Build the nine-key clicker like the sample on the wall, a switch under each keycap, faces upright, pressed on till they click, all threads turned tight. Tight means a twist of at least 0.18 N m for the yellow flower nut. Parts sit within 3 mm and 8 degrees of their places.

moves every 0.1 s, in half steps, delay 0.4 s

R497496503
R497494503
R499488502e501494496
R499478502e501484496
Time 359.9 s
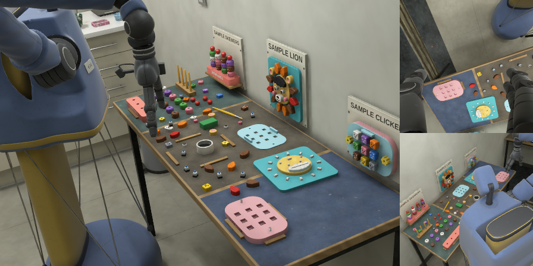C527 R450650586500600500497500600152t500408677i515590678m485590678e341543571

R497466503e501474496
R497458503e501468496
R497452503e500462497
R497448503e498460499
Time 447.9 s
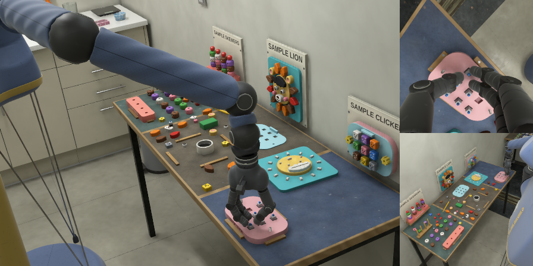C527 R511718548500600500408500540007t500485675i515514677m485515677e414577548

R510498627502504501500
R509498626500504500500e547514531
R508498627500506500500
R508496627502506501500
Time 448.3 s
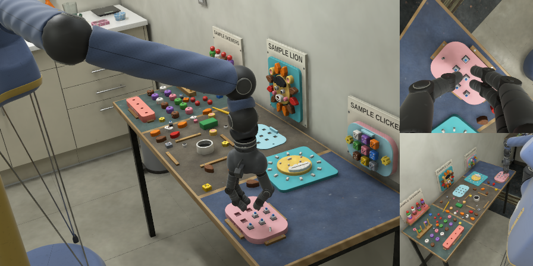C527 R512710560501600500410501543013t500481676i515517678m485517678e413577548

R506496623502506501500
R507496622502506501500
R507498624502506501500
R509498626500506500500
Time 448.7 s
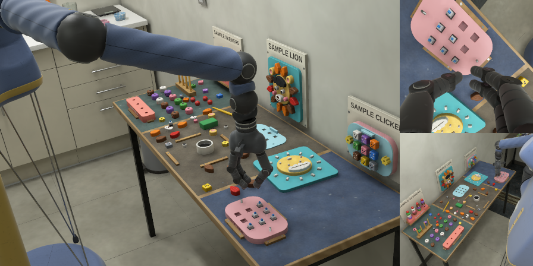C527 R514710588501600499411501546013t500481676i515517678m485517678e422578554

R509496626
R507496622500504500500
R507496624503506500500
R509496623503506500500e560504572
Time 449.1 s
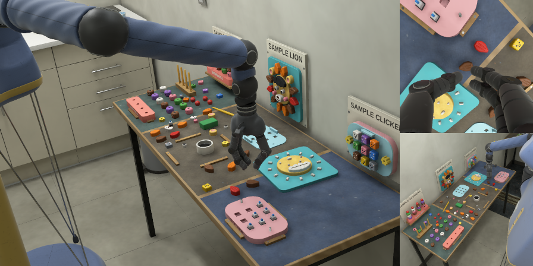C527 R517710616500600500414500550013t500481676i515517678m485517678e434579565

R509496623500506500500e563498582
R509494626500506500500e559502586
R509494623500506500500e553504587
R506496623501504498500
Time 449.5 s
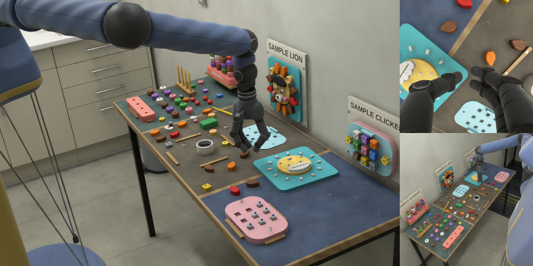C527 R519710640500600500415500553013t500481676i515517678m485517678e443580575

R507496624503504497500
R507498622503506497500
R507496624504506495500
R507496624503506493500e537504591
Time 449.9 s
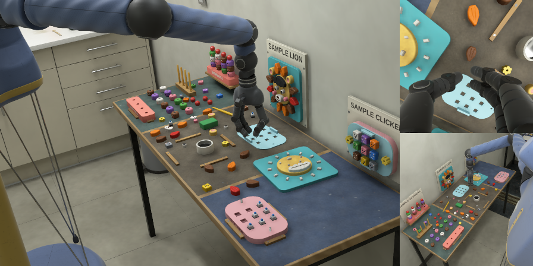C527 R521710667500600499418500557013t500481676i515517678m485517678e455580593

R506496623502506494500e531508592
R509494623502504494500e527510594
R508496617504504495500e526512595
R505498605504506495500e519512585
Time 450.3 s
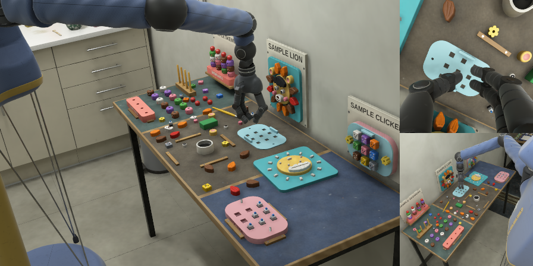C527 R524710695502600501420501560013t500481676i515517678m485517678e464582612

R502504577503504493500
R501506547503502493500
R498506519
hold
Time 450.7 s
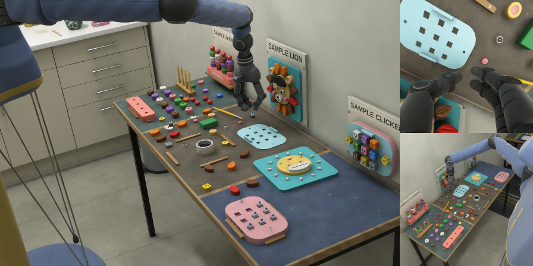C527 R526710722506600503423503563013t500481676i515517678m485517678e471583633

hold
hold
R500518503t500498500i500502500m500502500
R502542504500498500500
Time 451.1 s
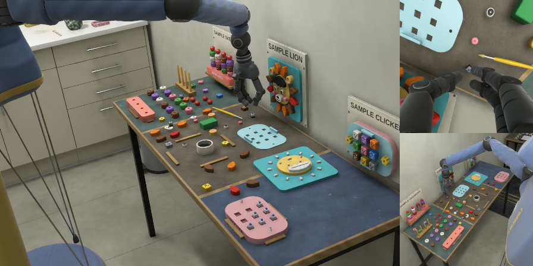C527 R527712734509599504424504565013t500481676i515517678m485517678e472585641

R502552507i500502500
R502548504500498497500
R502534501
R497518500501498498500
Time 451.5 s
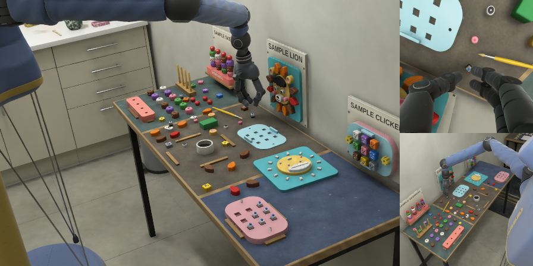C527 R527715735509599504424504565015t500480676i515518678m485518678e472587643

R499508502
R497504500500500500500
R498504499
hold
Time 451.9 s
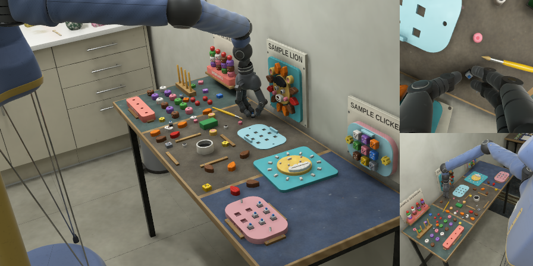C527 R528725735510599504423505564017t500479676i515519678m485519678e472591646

hold
R498498499i500502501
R497494497i500502502
hold
